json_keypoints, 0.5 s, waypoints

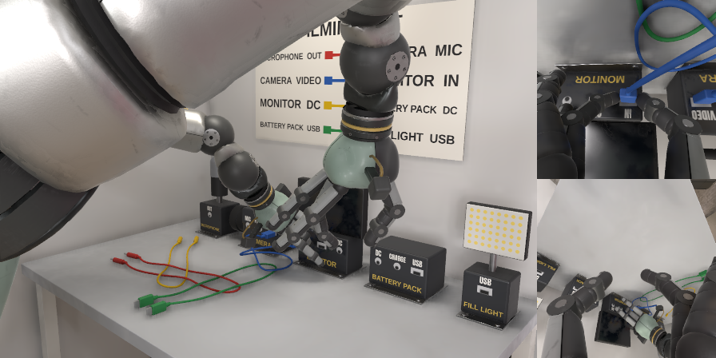R 527 -172 192, 17 20 -96, -77 64 0, 34, tips 0 -27 145, 23 100 131, 0 25 147, -23 102 129. L 780 122 58, 67 -9 -74, 15 99 2, 18, tips 0 21 144, 23 -78 145, 0 -15 145, -23 -78 145. Base. Camera -11 -515 395, 72 66 -20, 68 -74 0
{"right": {"points": [506.4, -195.8, 307.6, 547.9, -188.9, 192.0, 506.0, -154.1, 191.9], "thumb": [0.0, -26.8, 144.6], "index": [23.0, 100.4, 131.2], "middle": [0.0, 25.3, 146.8], "ring": [-23.0, 102.4, 129.2]}, "left": {"points": [699.4, 132.2, 146.0, 782.8, 140.7, 58.1, 777.1, 103.1, 57.3], "thumb": [0.0, 20.6, 143.9], "index": [23.0, -77.6, 144.7], "middle": [0.0, -15.1, 144.9], "ring": [-23.0, -77.6, 144.9]}, "base": [0.0, 0.0, 0.000]}

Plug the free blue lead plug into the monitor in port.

{"right": {"points": [505.2, -195.3, 306.9, 546.4, -188.6, 191.0, 504.1, -153.5, 191.1], "thumb": [0.0, -27.4, 144.6], "index": [23.0, 102.8, 128.9], "middle": [0.0, 25.7, 146.7], "ring": [-23.0, 102.0, 129.7]}, "left": {"points": [664.2, 131.9, 185.8, 748.6, 146.5, 98.0, 740.9, 96.5, 96.9], "thumb": [0.0, 27.0, 143.8], "index": [23.0, -88.3, 139.6], "middle": [0.0, -23.0, 145.4], "ring": [-23.0, -87.2, 140.3]}, "base": [0.1, 0.0, 0.000]}
